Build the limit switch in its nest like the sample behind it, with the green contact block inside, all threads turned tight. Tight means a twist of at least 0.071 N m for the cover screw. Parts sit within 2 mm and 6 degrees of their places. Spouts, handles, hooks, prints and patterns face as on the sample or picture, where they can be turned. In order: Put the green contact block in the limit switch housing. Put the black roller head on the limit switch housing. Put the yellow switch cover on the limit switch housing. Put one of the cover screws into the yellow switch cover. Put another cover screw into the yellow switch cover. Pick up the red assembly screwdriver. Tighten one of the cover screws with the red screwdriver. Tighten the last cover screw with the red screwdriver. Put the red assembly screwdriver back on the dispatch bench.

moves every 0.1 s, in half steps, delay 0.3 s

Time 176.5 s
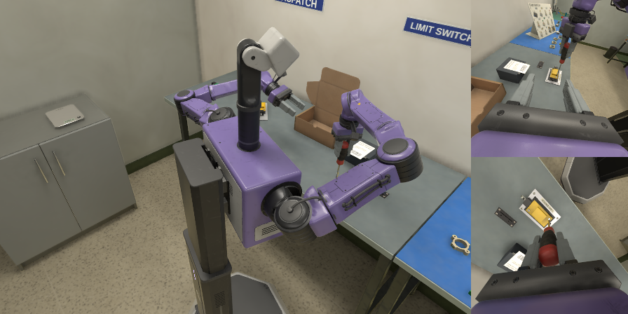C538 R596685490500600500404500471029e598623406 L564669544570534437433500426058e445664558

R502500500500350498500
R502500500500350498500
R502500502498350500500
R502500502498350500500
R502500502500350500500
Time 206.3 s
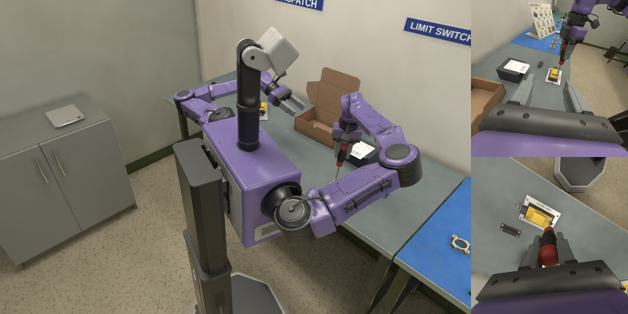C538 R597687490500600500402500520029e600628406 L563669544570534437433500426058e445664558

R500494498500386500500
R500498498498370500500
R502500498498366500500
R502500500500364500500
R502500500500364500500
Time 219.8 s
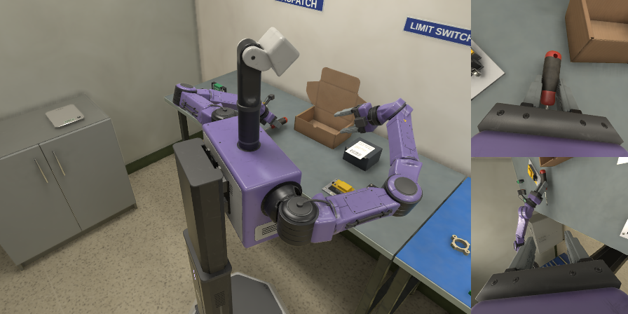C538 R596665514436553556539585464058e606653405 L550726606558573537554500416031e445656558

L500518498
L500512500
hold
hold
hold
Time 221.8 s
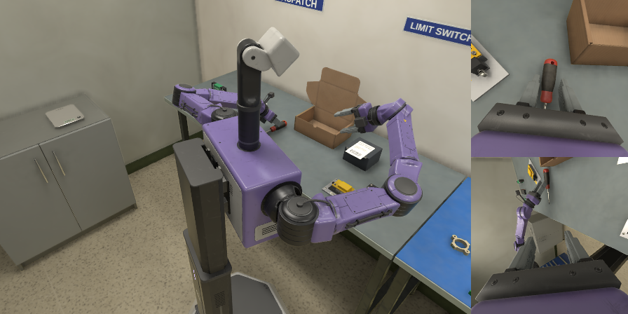C538 R596665514436553556539585464058e606653405 L550721606557573537554500416039e444656557

L468456479
L479476485
hold
hold
L500498500
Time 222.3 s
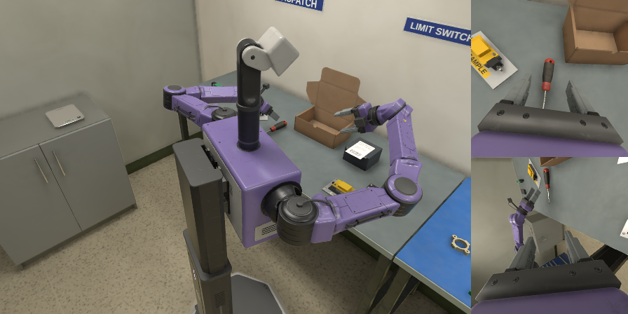C538 R596665514436553556539585464058e606653405 L542707601557573537554500416070e434654549

hold
hold
hold
hold
hold
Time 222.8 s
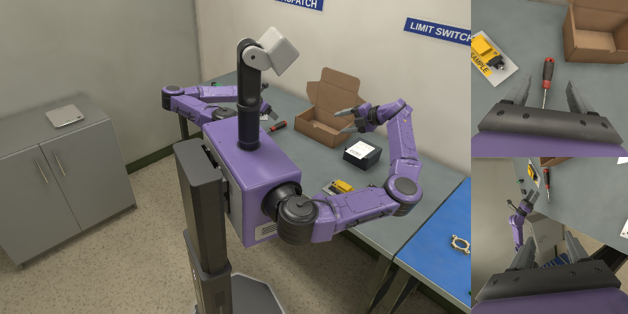C538 R596665514436553556539585464058e606653405 L542707600557573537554500416070e434654548

hold
hold
hold
hold
hold
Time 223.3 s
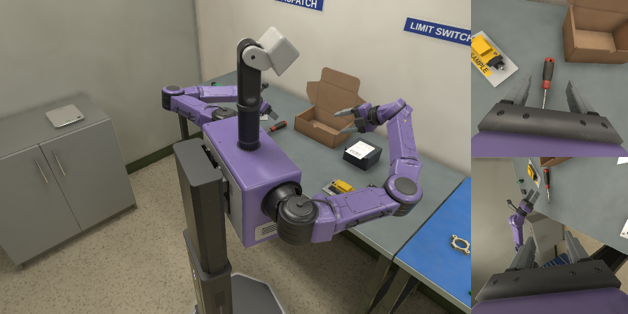C538 R596665514436553556539585464058e606653405 L542707600557573537554500416070e434654548

done
